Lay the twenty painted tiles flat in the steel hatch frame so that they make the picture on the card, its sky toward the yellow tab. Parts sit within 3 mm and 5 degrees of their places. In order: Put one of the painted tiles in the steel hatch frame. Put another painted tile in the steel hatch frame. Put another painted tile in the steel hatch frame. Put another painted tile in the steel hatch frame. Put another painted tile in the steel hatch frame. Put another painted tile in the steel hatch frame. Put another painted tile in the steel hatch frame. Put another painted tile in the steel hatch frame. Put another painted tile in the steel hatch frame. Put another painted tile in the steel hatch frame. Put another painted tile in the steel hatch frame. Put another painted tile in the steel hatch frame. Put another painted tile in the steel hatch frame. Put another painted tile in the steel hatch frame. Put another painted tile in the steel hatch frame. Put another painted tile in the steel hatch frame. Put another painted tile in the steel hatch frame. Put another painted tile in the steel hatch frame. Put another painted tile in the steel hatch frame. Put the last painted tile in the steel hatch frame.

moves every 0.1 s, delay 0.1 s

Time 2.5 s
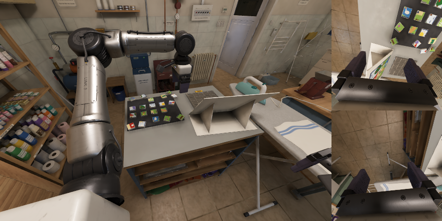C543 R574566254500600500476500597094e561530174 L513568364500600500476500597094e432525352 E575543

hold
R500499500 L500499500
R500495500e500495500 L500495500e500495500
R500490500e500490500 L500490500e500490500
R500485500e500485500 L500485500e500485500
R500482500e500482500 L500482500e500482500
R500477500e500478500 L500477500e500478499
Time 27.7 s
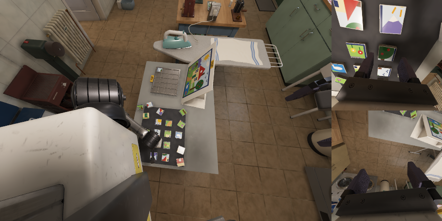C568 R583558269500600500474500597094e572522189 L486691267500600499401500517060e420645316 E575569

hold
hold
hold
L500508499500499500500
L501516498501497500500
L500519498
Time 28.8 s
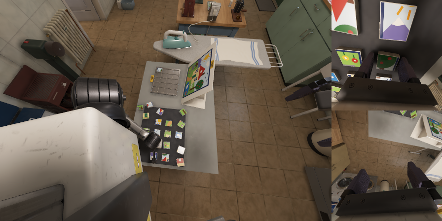C568 R583558269500600500474500597094e572522189 L486699266500600500401500513060e420646313 E575569

hold
hold
L500500500500500500476
L500500500
hold
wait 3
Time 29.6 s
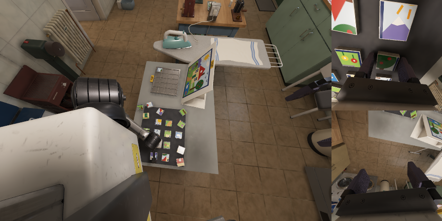C568 R583558269500600500474500597094e572522189 L486699266500600500401500513049e420645313 E575569

hold
hold
L500498500
L501491504500501500500
L502483512500503500500
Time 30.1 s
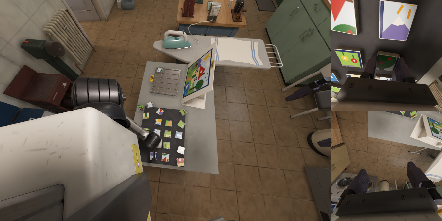C568 R583558269500600500474500597094e572522189 L486698266500600500401500513045e420645314 E575569

L503480528500508500500e506489531
L504482543500513501500e509482547
L506487557500517501500e510473558
L507492563500518501500e510465562
L506495567500519500500
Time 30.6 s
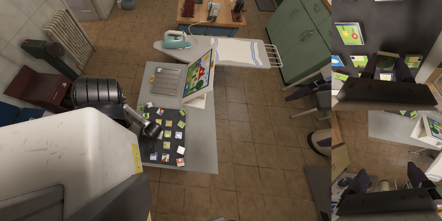C568 R583558269500600500474500597094e572522189 L488690286499600500406499533045e424635337 E575569

L507497568500519500500
L507499567500519500500
L507499567501519500500
L506499567501519500500
L506499567501519501500
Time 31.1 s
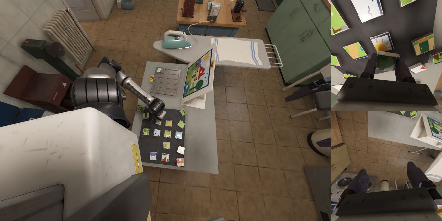C568 R583558269500600500474500597094e572522189 L491690317499600500420499560045e428615359 E575569

L507500567500519501500
L507500567500519500500
L507500567501519500500
L506500567501519500500
L507500567501520500500
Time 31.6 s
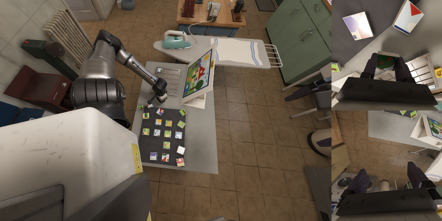C568 R583558269500600500474500597094e572522189 L495689355498600502447498585045e435591373 E575569

L507500568501520500500
L507501567501520500500
L506501566501519500500
L506501566501519500500
L507501567501520500500
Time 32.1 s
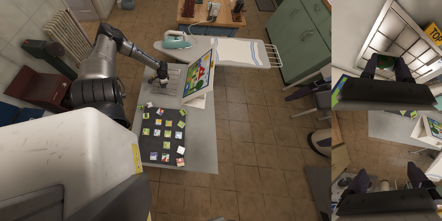C568 R583558269500600500474500597094e572522189 L498690386499600502475497597045e438589374 E575569

L507503567501520500500
L507504565501519501500
L506506555501516501500
L505507541501513500500
L502508524501508500500
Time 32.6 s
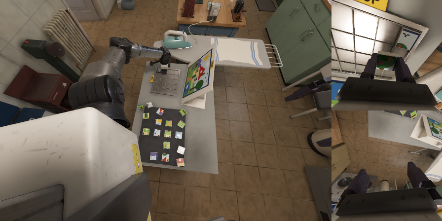C568 R583558269500600500474500597094e572522189 L501691419500600503507497600045e448603371 E575569

L501507511501504501500
L501506503501502501500
L500504500
L500503499
hold
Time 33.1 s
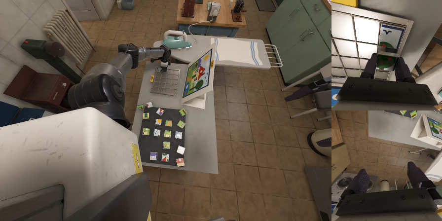C568 R583558269500600500474500597094e572522189 L502694426500600504516496599045e455608369 E575569

hold
hold
hold
L500504500
L501508500499499500500
L501510499
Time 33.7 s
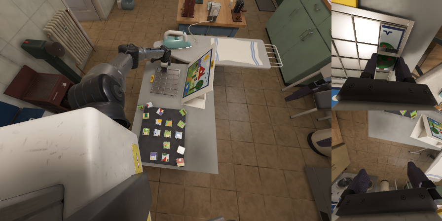C568 R583558269500600500474500597094e572522189 L502695425500600504516496599045e457610368 E575569

L500509500
L499508501
L500506501
L501504500
L500503500
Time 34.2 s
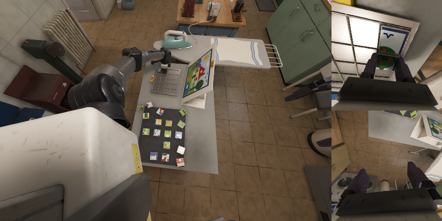C568 R583558269500600500474500597094e572522189 L502699425500600503515497599045e460612367 E575569

hold
hold
L500502500500500500515
hold
hold
hold
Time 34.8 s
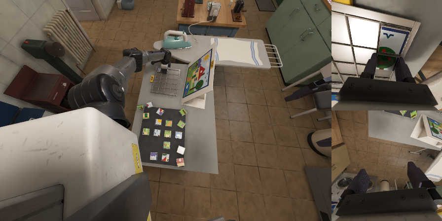C568 R583558269500600500474500597094e572522189 L502699425500600503515497599054e460612367 E575569

hold
hold
L500500498
L499493496500501500500
L499484490500503500500
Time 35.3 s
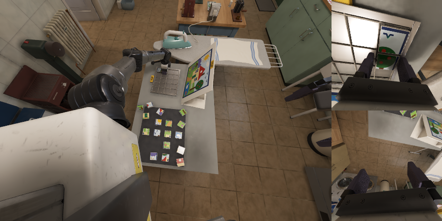C568 R583558269500600500474500597094e572522189 L502699425500600503515497599060e460612367 E575569

L497478478500508500500
L496478462499513500500
L494483446499517500500
L494489437499520500500
L493494434499521500500
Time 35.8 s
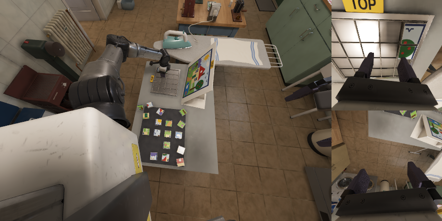C568 R583558269500600500474500597094e572522189 L500690405501600504538496592060e441595373 E575569

L493497433498521500500
L493498433498521501500
L493499434499521501500
L494499434499520500500
L493500434499520500500
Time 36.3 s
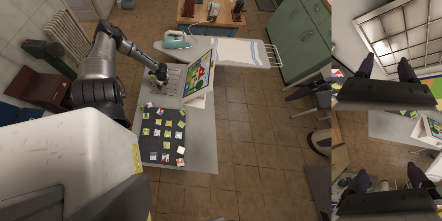C568 R583558269500600500474500597094e572522189 L497689375501600502566498575060e438586375 E575569

L493500434499521500500
L493500434499521501500
L494500435499520501500
L494500435499520500500
L494501435499520500500
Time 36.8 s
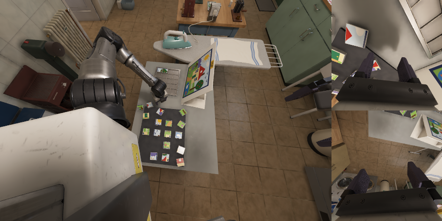C568 R583558269500600500474500597094e572522189 L493689338501600501590499544060e435595371 E575569

L493501435500521500500
L493502435500520501500
L494502435500520501500
L494502435499520501500
L494502437499520500500
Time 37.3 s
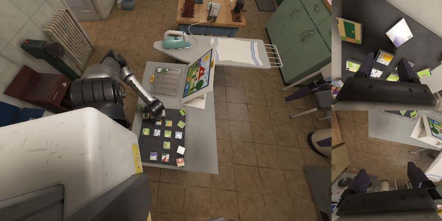C568 R583558269500600500474500597094e572522189 L490689305500600500600500509060e435618359 E575569

L494503446500517500500
L496505459500513500500
L497505475500508500500
L498505488500504500500
L499504496
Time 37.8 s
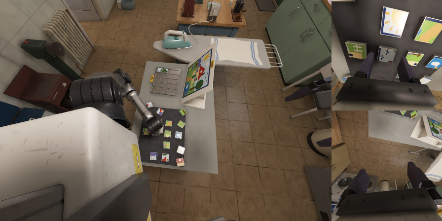C568 R583558269500600500474500597094e572522189 L488691286500600500599500488060e437631348 E575569

L500503499
L501502500
hold
L500501500
hold
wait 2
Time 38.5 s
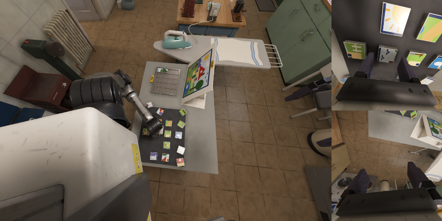C568 R583558269500600500474500597094e572522189 L488693286500600500599500488060e437632348 E575569

L500506501
L500512502
L499514501
L499512501
L500509500
L500506500
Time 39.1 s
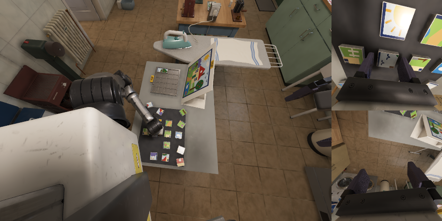C568 R583558269500600500474500597094e572522189 L488698286500600500599500488060e437633347 E575569

hold
hold
hold
L500500501500500501476
hold
L500500500500500500500
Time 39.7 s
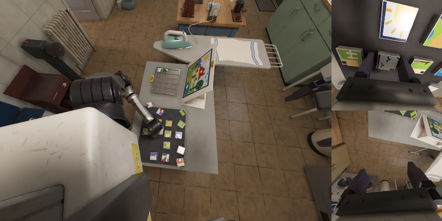C568 R583558269500600500474500597094e572522189 L488699286499600500599501488060e437633347 E575569

L500500500
hold
hold
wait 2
L500495503
L500488507
